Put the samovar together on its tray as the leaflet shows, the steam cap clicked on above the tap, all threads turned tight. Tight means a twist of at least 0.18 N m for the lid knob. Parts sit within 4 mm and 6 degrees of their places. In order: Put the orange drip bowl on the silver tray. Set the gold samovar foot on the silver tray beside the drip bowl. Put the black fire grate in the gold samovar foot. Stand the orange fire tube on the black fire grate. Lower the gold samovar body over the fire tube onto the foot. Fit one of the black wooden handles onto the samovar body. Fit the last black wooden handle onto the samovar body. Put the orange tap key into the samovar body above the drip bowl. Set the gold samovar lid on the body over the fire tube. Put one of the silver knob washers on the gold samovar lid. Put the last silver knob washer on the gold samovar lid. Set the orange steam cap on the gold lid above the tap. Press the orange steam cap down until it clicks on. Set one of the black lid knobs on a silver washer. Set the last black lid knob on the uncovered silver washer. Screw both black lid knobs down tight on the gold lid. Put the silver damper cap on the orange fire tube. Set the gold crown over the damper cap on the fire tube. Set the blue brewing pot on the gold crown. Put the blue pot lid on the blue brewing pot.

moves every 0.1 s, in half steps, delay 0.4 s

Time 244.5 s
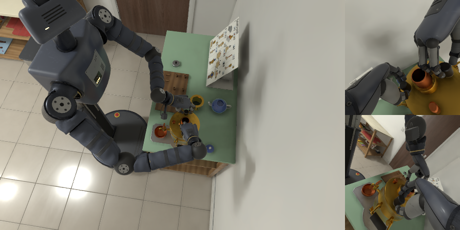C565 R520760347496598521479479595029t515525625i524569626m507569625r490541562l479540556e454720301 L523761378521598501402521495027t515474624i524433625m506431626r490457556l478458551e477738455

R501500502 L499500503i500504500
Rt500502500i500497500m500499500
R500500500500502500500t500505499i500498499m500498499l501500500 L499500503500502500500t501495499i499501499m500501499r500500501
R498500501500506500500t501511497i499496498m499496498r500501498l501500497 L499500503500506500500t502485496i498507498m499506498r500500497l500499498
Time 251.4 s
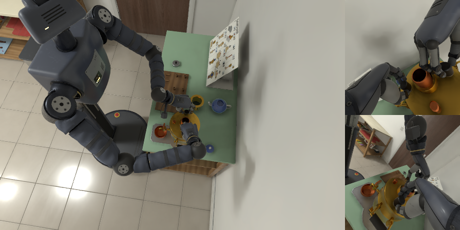C565 R520761348496598521481479596023t515527624i524565626m507565626r490540566l479539560e454719300 L524761378521598500402521498024t515473624i524434625m506435626r490459566l479461559e479737456

R494498500500580500500i498489497m500489496l500500498 L499498504500578500500t501480493m500510496l501499498e512462595
R494498500500582500500r500500497l500500498 L499498504500582500500t501481494i499512497r500500497l500500498
R494498502500580500500t502518494i498490497l500500498 L499498504500582500500t500483495i499510497m500508497l500500498
R497498503499580498500t502517494i498491497m499490496r500501497l500501498 L502498506498580501500t500485495r500499497l500500498
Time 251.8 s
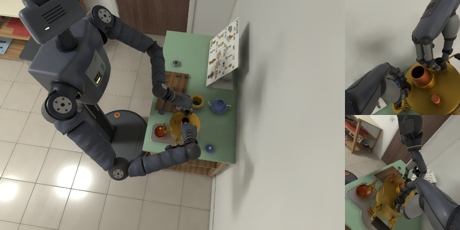C565 R520761348502598520511479597019t515530624i524565625m506564625r490540562l479539556e444723293 L524761378520598495406520527019t516470624i523435625m506436625r490459562l479460556e480733467

R497498503501574497500t502515496i498492498m499491497l500501498 L504498505498574501500t500487497i498509498m500506498l500499498
R495498504502566499500t502514496m499492497r499501498e467532509 L503498503498566501500t499488497i498508498r500499498
R499498503500562500500i499493498r499501498l500501499 L503498501498562501500t499489497m500505498r499499498l500499499
R501500502500560500500t501513496m500493497l500501499 L505500503498558501500t499490497i499507498l500499499
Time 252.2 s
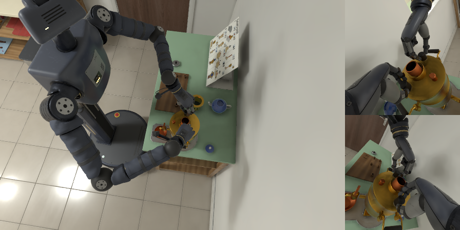C565 R519761348512598516558480579019t515530624i524564625m507564625r491540559l479539554e432725286 L523761379514598486432520571019t516470624i524435625m506436625r490459559l479460553e483725480

R501498502500560500500r500501499 L507500502500556500500r499499499
R499498503500564500500t501512497m500494498r500502499l500501499 L506500500500562500500t499491498m500504499r500499499
R501498502499568498500i499494499 L504500501500570500500
R503500501497574499500 L504500499501574502500t500490497m500505498
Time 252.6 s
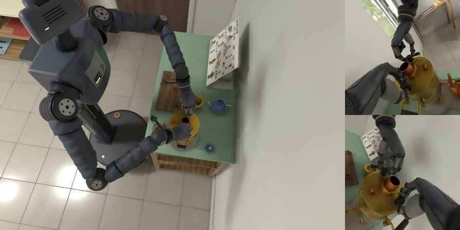C565 R519761348518598509588480542020t515529624i524564625m506564625r490542557l478541552e425731287 L524761379506598481474520594020t515471624i524435626m506436625r490458557l478459552e489712486

R503500501498578501500 L504500499500578500500
R501500502500566500500i499494498 L503500497498566501500t500491497
R500500500497534499500t501511497 L501498497498536501500
Rt502510497i499495498m500495498 L500498500t500489497
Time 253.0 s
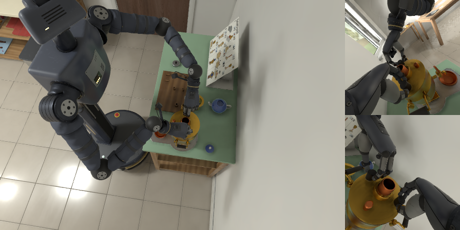C565 R519761349520598498597480489020t515529624i524564626m506564626r490543556l478542551e426745304 L525761379494598481526520594020t514471624i524435626m506436625r490457556l478458551e493711475

Lt501487496i499508497m500506498
R500498500500500500500t502511497 Lt501486496i499509497
Rt501506499i499497499m500497499 Lt500492498i499505499m500503499
R499500503t500501500i500499500m500499500 L501500502t500499500i499500500m500501500
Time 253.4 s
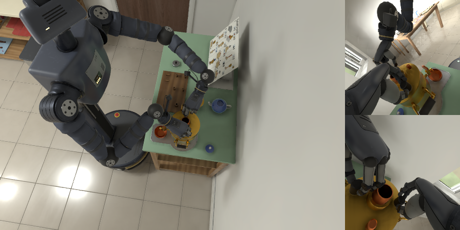C565 R519761349519598492589479460020t514529624i524564625m506564625r490543556l478542551e429749314 L525761379488598482554521582020t515471624i524435626m506436625r490457556l478458551e496711464

R499500503500498500500t500499500i500501500m500502500 L501500504500496500500t500502500i500498500m500499500
R498500501500492500500t500498500i500503500m500503500 L499500503500492500500t500503500i500497500m500497500
R497500499500472500500t500497500i500503500m500503500 L499502503502472499500t500503500e493498538
R497502499500438500500 L497502503502440499500
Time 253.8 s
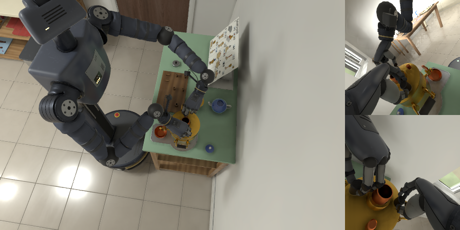C565 R519761349519598492589479460021t515528624i524564625m506564626r490543556l478542551e429749315 L525761379489598482553521582021t515471624i524435626m506436625r490457556l478458551e496711464

R497500497500420500500t500499500m500503500r500499502l500499501 L495500504500422500500t500501500
R496498495500426500500i500501500m500502500r500498504l500498504 L492498501498426501500
R499498496502436499500r500496505l501497504 L494498500497436499500m500500499
R501500497502438499500r500498506l501499505 L496500499500440500500e489492537
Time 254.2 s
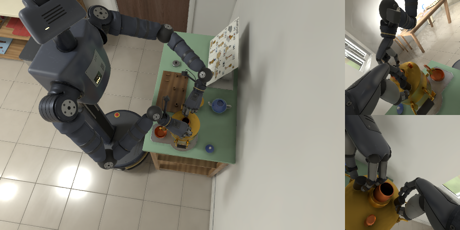C565 R519761349520598496596480482027t515525624i524568625m506567626r490543556l478542551e426746307 L525761379493598482533520592027t514474624i524431626m506433626r490457556l478458551e494711473

R501500497502440499500 L496500499500442500500
R501500497503440501500r500501503l500500503 L496500499498442501500e480530511
R501500496501438502500r500500502l500499502 L497500497498440501500m500501500
R503500495500432500500r500500502l500500502 L497500499500432500500
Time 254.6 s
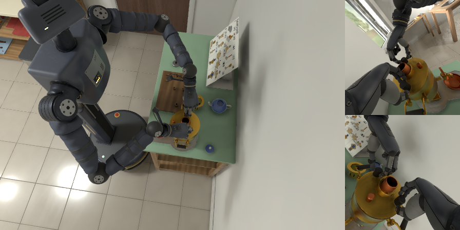C565 R518761349520598505594480526029t515525624i524568625m506569626r490540560l478539554e424738294 L524761379503598480489520597028t514474624i524431626m506432625r490457556l478458551e491709484

R505500496502426499500r500500502 L499500498502424499500
R505498496503418501500l501500501 L501500497502416499500m500502500
R506498498500410500500 L501500496499410498500
R507498502502406499500i499500500 L501500496499406498500e488554399
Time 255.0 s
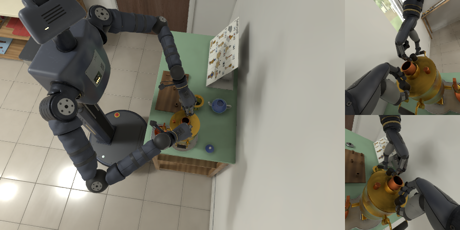C565 R518761348514598514568480570029t515525624i524568625m506569626r490540564l478539558e429725283 L523761379512598483443520580028t514474624i524432626m506431625r490457556l478458551e486718485

R505498503502406499500 L501500496502406499500
R504498501500432500500 L499500498502432499500i500499500m500499500r500501502l500501501
R501498502500470500500 L497500499503470501500r500502504l501502503
Ll500501502
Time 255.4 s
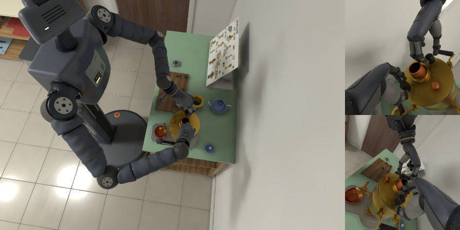C565 R519761348503598520512479597029t515525624i524569625m506569626r490540566l479539559e444721291 L524761379520598493407521529027t514474624i524432626m506433625r490457556l478458551e481732469

Lm500499500l500501502
L500500500502500499500r500500502l500500502
Rm500501499 Lt501501501l501502503
Rt500504500i500495500m500495500 L501502502t501497501i500506500m500505500r500501506l501501506
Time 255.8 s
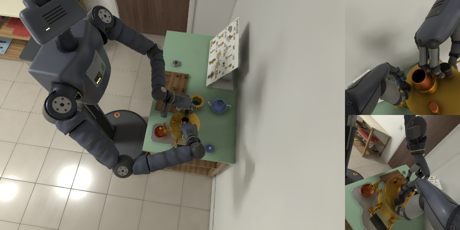C565 R520761348496598521482478596029t515525624i523569625m506569626r490540566l479539559e453718298 L524761378521598499402521500028t514474624i524431626m506432625r490459558l478460553e480735458

R499500503498502501500 L499500503500502500500
R495500504498504501500t500504500i501500500 L497500503500504500500t500495500l500500503
R496500501500504500500t501501499i500499499m500499499 Lt500495498i499502499m500500499
R498500501500504500500t502512497i499495499m500496498r500500498l500500499 L499500503500504500500t500489497i499504498m500502498r500499498l500500498
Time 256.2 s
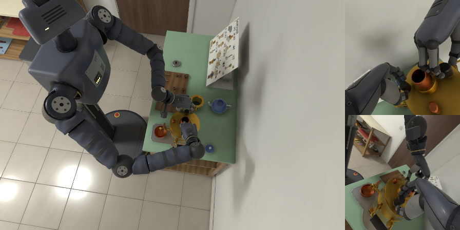C565 R519761348496598521482479596029t515525624i523569625m506568625r490540566l479539559e453718298 L524761378521598500402521500029t515475624i524431626m506431625r490459561l478461556e480735457

R500500500500508500500t502516496i499491498m500494497r500500497l500500497 L499500503500508500500t501486496i499507498m500504498r500500497l501500497
R497500499500520500500t502516496m500493497l501500497 L499498503500520500500t501485495i499509497m500506497
R496500499500546500500t502516495i499491497m500492496r500500497 L499498503500546500500t501481494i498511497m500508497r500500497l501499497e509478560
R496498499500570500500t502517494i498490497m499491496r500500497l501501498 L499498504500570500500r500500497
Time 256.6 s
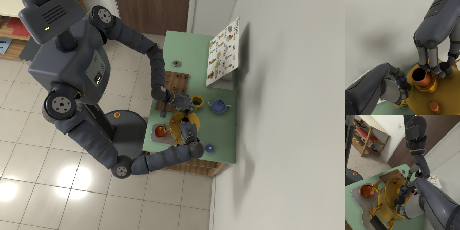C565 R519761349497598521485479597022t515528624i524566625m506565625r490540565l479539559e452719297 L524761379521598500402521502022t515471624i524434626m506435625r490460565l478461559e480735459

R494498500500580500500t503520494i498488497m499489496l500500498 L499496504500578500500t501480494i498512496m500509497l501499498
R496498499499580498500t503521493r500500497l500500498 L501496504498580501500t501481494r500500497l500500498
R496498501499578498500t503520493l500500498 L501498502498578501500t500482494l500500498e519438570
R497498503502574499500t503519494m500490496r500501497l500501498 L503498503498576501500t500483495i498511497r500499497l500500498
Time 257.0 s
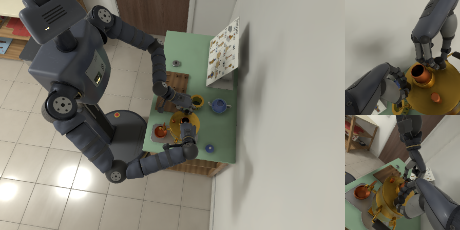C565 R519761348503598520516480597020t514530624i524566625m506564625r490540562l479539556e443722290 L524761379520598494408520533020t516470624i524434625m506436624r490460561l479460556e482731470

R497498503502568499500t502516495i498490497m500492497l500501498 L503496503498570501500t500484495m500508497l500499498
R499500503502564499500t502515495i498491497m500493497 L503498503498564501500m500507497
R499500503500562500500t502513497i499492498m500494498r499501498l500501499 L504498501498560501500t501485495i499510497r499499499
R499498503500560500500t502512497l500501499 L504498501498558501500t501486496m500507498l500499499
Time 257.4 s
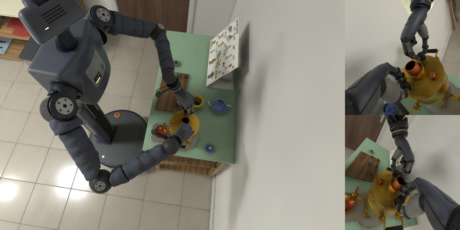C565 R518761348514598514566480572019t514530624i524565625m506564625r490540559l479540553e429723282 L524761379512598485441520578020t515470624i524435625m506436624r490460558l479460553e486719484

R501498502500558500500 L504498501500556500500r500499499
R503500501500566500500t503512497i499493498m500494498r500502499l500501499 L506498500500562500500i498509497r500499499e504528461
R503500503498574501500t503511497m500495498 L506498498500574500500m500506498
R503500503497580499500i498494498 L504500499498580501500
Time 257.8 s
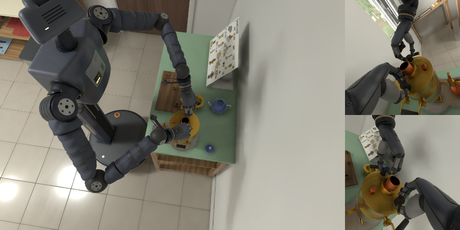C565 R518761348519598508589480540020t514529624i524565625m506564625r490541557l478541552e425728284 L524761379505598481476520595020t515470624i524435625m506436624r490459557l478459552e490709486

R505500503497580499500t502510497m500496498 L503498497497580499500
R503502501498558501500 L501498497497556499500
Rt502512497 L501498497498524501500
Rt503515496i499493498m500494498 L500498500
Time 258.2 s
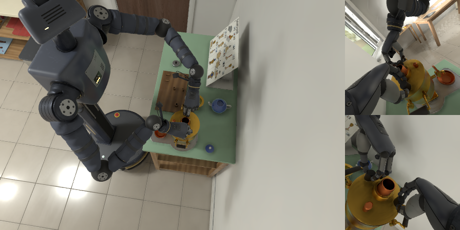C565 R519761349521598497597479484020t515529624i524565625m506564625r490543556l478542551e427743302 L525761379493598481531520593020t515470624i524435625m506436625r490458556l478458551e493711473

R498500501500500500500t503517495i499491497
Rm500493497
hold
hold
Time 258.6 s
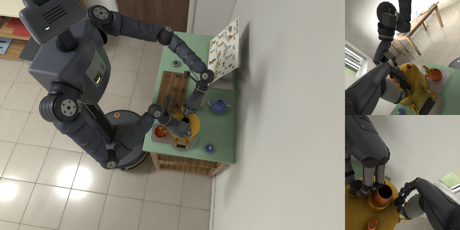C565 R519761349519598492589479460020t514529624i523565625m506564625r490543556l478542551e431746311 L525761379488598482553522582020t515470624i524435625m506436625r490458556l478458551e495711464

hold
R500498500t504516496m500494498 L498498501
Rt503511498i499494499m500496499
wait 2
Rt503510497i499494498
Rt502506499i499496499m500497499 L499498503500500500500t500491498i500506499m500504499r500499500
R499500503500498500500t500501500i500499500m500499500 L499500503500498500500t500498500i500501500m500501500r500499500
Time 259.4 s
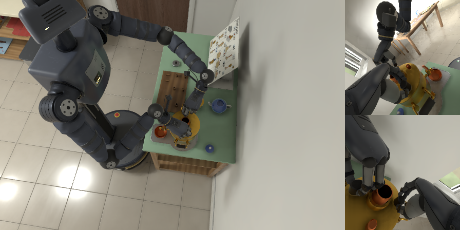C565 R519761348519598492590479460021t514529624i524565626m507564625r490543556l478542551e431746311 L525761379489598482553521582020t515470624i523435625m506436625r490458556l478458551e495711464

R499500503500496500500t500499500i500501500m500501500 L499500503500496500500t500501500i500499500m500499500r500501500
R499502503500492500500t500498500i500503500m500503500 L499500503500492500500t500502500i499498500m500498500r500501500
R498502501500478500500t500497500i500504500m500504500 L499500503500478500500t500503500i499497500m500497500
R497500499500446500500t500497500 L497502503502446499500
R497498497500422500500t500498500m500502500r500499501l500500501 L495502504502424499500e478498587
R496498495499424498500r500498504l500498504 L492498502500424500500
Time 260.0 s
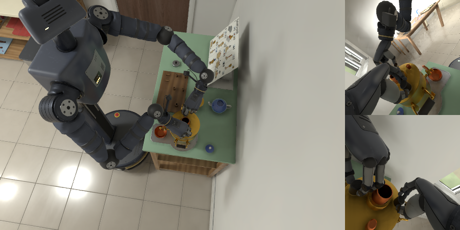C565 R519761349519598492590479462022t514528625i524566626m506565626r490543556l478542551e431746311 L525761379489598482552521583022t515472625i524434626m506435625r490457556l478458551e495711465

R498498494502432499500t501500500i499499500r500499503l500499503 L494498500498434501500m500500499
R501500496503436501500r500498506l501498505 L496500499498438501500e485500537
R503500497502438499500l501499504 L497500499498440501500i500502500e480518523
R503498497500438500500r500499504 L496500499500440500500
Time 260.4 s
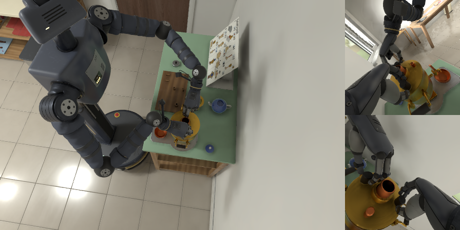C565 R519761349520598499598480496029t514525624i524570626m507568626r490543556l478542551e426741299 L525761379496598481520519596028t515474624i523430626m506432625r490458556l478458551e492712477

R501498496500438500500r500500502 L496498499500438500500
R503498495503432501500r500500502l500500502 L497498497499432498500m500501500
R505500496503428501500r500500502 L499500498499428498500
R506500498500420500500 L501500497500420500500
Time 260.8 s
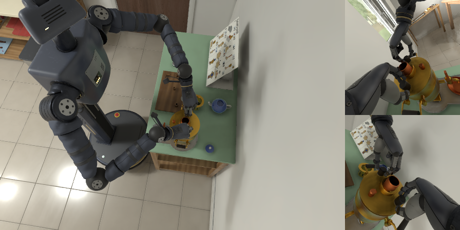C565 R519761348518598509586480547029t515525624i523569626m507569626r490540562l478540557e426727284 L524761379506598481469520593028t515475625i523431626m506431625r490458556l478458551e488713486

R504500499500412500500i500500499 L503500497502412499500
R506496500502406499500 L503500495502406499500
R507496502502404499500 L501500496502406499500r500501502l500501501e488542386
R505498503502430499500 L499500496502430499500i501499500r500502503l501502503
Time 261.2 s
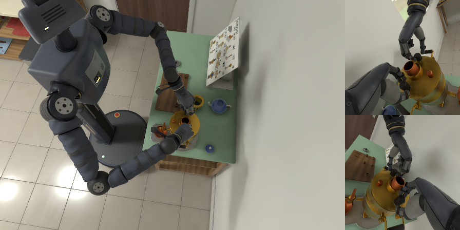C565 R519761348510598517552480583029t515525624i523569626m507569626r490540565l478539559e435720284 L523761379515598486427521566028t515475625i523432626m506431625r490458556l478458551e482727479

R503498501500468500500 L499500498502466499500m500499501r500501506l501502506
Lt500501500
L496500501502500499500r500501503l500500503
R498500501t500501500m500498500r500500501l501500501 L498500501t500499500i500502500m500501500r500500504l500500503
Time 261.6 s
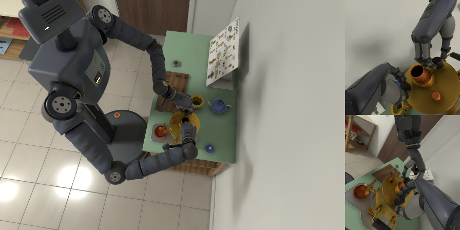C565 R520761348498598521488479597029t515525624i523569625m507569626r490540565l478539559e453717296 L524761378520598497402521507027t515475625i523432626m506432625r490459557l478459552e479736459

Rt500505500i500496501m500494500 Lt500494500i500506500m500506500
R499502503 L501502502t500497499i500502499m500502499
Rt500505500i500496500m500499499 Lt501489497i499506498m500505498r500499500l501500500
R498500501500502500500t500502499i500499499m500498498 L497500503500502500500t501481494i498509497m500508496r500500497l500500497
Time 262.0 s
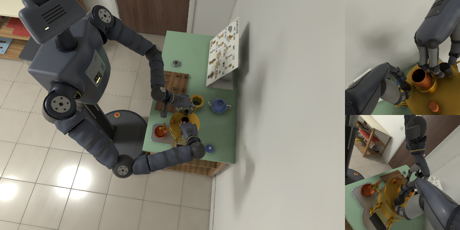C565 R520761348496598521481479596029t515525624i523569625m506569626r490540565l478539559e454716297 L523761379521598500402521499029t515475625i524431626m506431626r490460562l479461557e479737457

R497500499500506500500t501509498i500497499m500495498r500500498l500500498 L499500503500506500500t502475492i498513497m499512496l501500497
R498500501500510500500t501513496i499494498m499492497r500500497 L499498503500512500500t502473490i498515495m499513495r500500497
R498498501500530500500t502513496i499493498m499492497l501500497 L499498503500530500500t502474490r500500497l501499498
R496498499500558500500t502513496m499492497r500500497 L501498502500556500500t502476491i498515495m500511495l500500498e511476572
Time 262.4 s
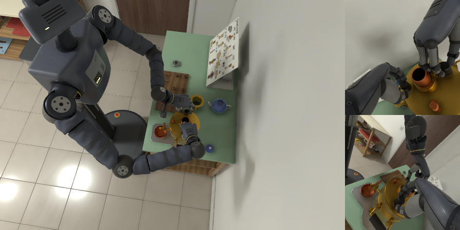C565 R519761348496598521481479596023t515528625i524566626m507566626r490540566l479539560e454717297 L523761379521598500402521499022t516471624i524435625m506434625r490460565l479461559e478737458

R494498500500576500500t502513496i499493498r500500497l501500497 L499498504500574500500t501479493i498513496m500509496r500500497l500500498
R494498500500580500500t502515495i499492498m500492497 L499498504500580500500t501482494i498511497m500508497r500500497l500500498
R496498501500580500500t502517495i499491498m500491497r500500497l500500498 L499498504500580500500t501484495i498510498m500507498l500499498
R496498501500576500500t502518494i498490497m500490496r500500497l500500498 L501498502498576501500t500486496i498509498m500506498r500499498l500499498e523438564
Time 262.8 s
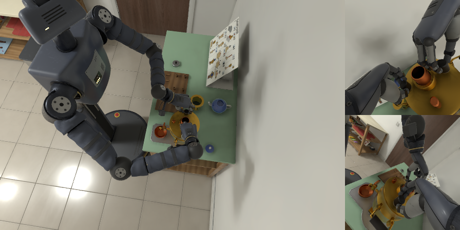C565 R519761348499598521493479598020t515530624i524566625m506564625r490540564l479539558e450718294 L523761379521598498403521511019t516469624i524435625m505436625r490460562l479460556e479736462

R497498503502572499500l500500498 L503498501498572501500t500488496m501506498l500499498
R497498503502568499500t502512497i499494498m500494498r500501497l500501498 L503498503498568501500t500489497i498507498m501505498r499499499
R497498503500566500500l500501498 L503498501498566501500t500490497m500504498r499499499l500499499
R499498503500564500500t502514496i499493498m500493498 L504498501498562501500t500491498
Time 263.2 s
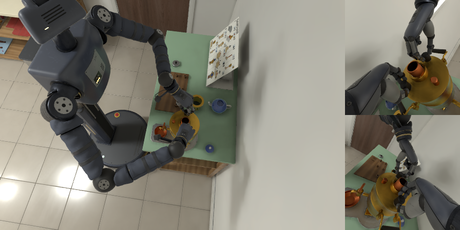C565 R519761348511598516553480582019t515530624i524565625m506564625r490540560l479540555e432720282 L523761379515598487428520567019t516469624i525435626m506436625r490460558l479460553e483723483

R501498504499562498500t502516495r499501499l500501499 L505498503500560500500m500504499r500499499
R501498504499564498500t502515495l500501499 L504498501500562500500t500489498i499508498r500498499
R501500502500570500500t502514496r499501499 L506500500500568500500t500489497
R501500502500576500500r500502499 L506500498498574501500
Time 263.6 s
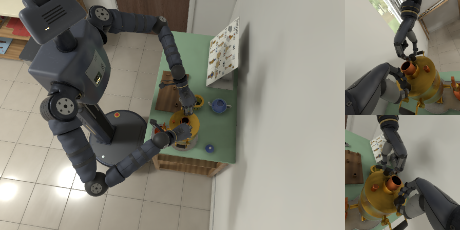C565 R518761348518598510586480547020t515530624i524565625m506564625r490541557l479541552e426726283 L523761379507598481469520593020t515470624i524435626m506435625r490459557l478459551e490710486

R503502501498580501500t502513496 L503500497498578501500t500491497i499506498
R503502501498574501500m500494497 L503500497498572501500t500492498m500503499
R503500501499546503500i499494498 L501500497500544500500t500493498
L499498498500516500500t500492498
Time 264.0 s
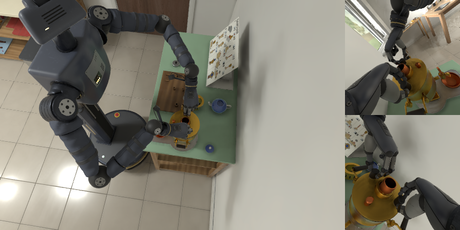C565 R518760349521598501598479501019t515530624i524565625m506564625r490542556l478542551e428738296 L524761379497598480515520597020t515470624i524435626m506435625r490457556l478458551e493710477

R498500501 L498498501t500490497i498507498m500504498
Rt503516495i498493498m500493497 Lt500489497
Rt503517495i498492498m500492497 Li498508498
Ri498491498 L500500500t500488497i499508498
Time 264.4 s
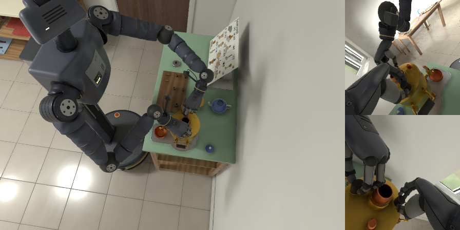C565 R519761349519598492590479461020t514530624i524565625m506564625r490543556l478542551e432744308 L525761379488598482553521582020t515471624i524435625m506436625r490457556l478458551e496710464

Rt501508498i500496499m500496499 L498500501500498500500t500494499i500504499m500502499
R500500500500496500500t500499500i501500500m500501500 L497500503500496500500t500501500i500499500m500499500
R499500503499492498500t500498500i500502500m500502500 L497500503500492500500t500502500i500498500m500498500
R498500501499488498500t500497500i500503500m500503500 L499500503500488500500t500503500i500497500m500497500
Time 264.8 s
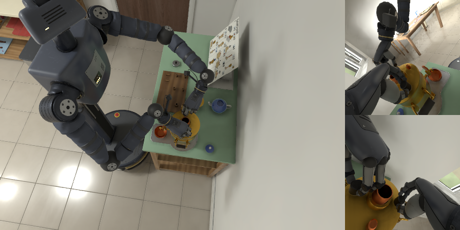C565 R519761349519598492590480461019t515530624i523565625m506564625r490543556l478542551e433744308 L525761379488598482553521582020t515470624i524435625m506436625r490457556l478458551e496710464

R497500499500466500500 L499502503502466499500
R499500496501432502500t500499500 L497502503502434499500e480498580
R497500497500420500500t500499500i500499500m500501500r500499501l500500501 L494500502499422498500
R496498495502428499500r500498502l500499502 L494498500497430499500i499500500m500499500
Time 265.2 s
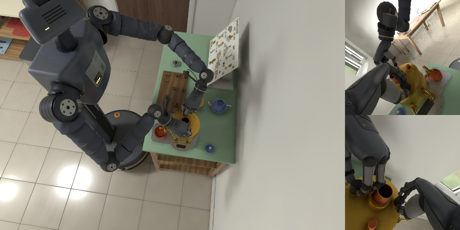C565 R519761349519598492591479463023t515528624i524567625m506565625r490543556l478542551e432744307 L524761379489598482550521584023t515472624i524433626m506434625r490457556l478458551e495711466

R499500496502436499500t500499500i500499500r500498504l500498504 L494498500498438501500
R501500497503440501500r500499504l501498502 L496498499500442500500t500501500r500501502l500501501e487502530
R501500497501440502500r500500502l501500502 L496500499500442500500r500502504l500501503
R503498495500440500500r500500501 L497500499498442501500l500501504
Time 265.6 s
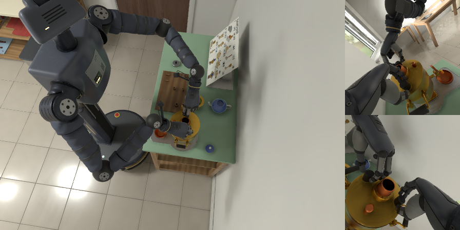C565 R519761349521598499598479503026t515527624i524569625m506567625r490543556l478542551e427737294 L524761379498598480513520597027t515474624i524431626m506432625r490457556l478458551e492710480

R503498495502440499500r500500501l500500501 L497500499500440500500l501501502
R503500495503434501500r500500502l500500502 L497500499500434500500r500500501l501500501
R505500496500430500500 L499500498500428500500m500501500
R506498498500422500500m501500500r500500502 L501500497500422500500
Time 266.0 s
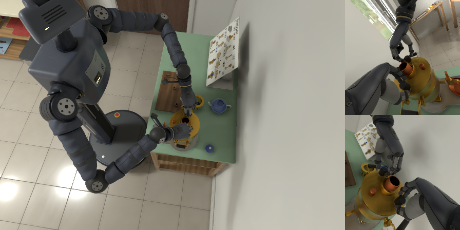C565 R519761349517598510584480551027t515526624i524568625m506568625r490541560l479540554e428723281 L523761379507598481466520592028t515474624i523431626m506431625r490458559l478459553e488713487

R504498501503412501500i499500500l500500501 L501500496501412497500
R506498500502406499500 L501500496502408499500
R506498500502406499500 L501500496502408499500r500500502l500500502e490540385
R504498501502432499500 L501500496502434499500r500502503l500502503
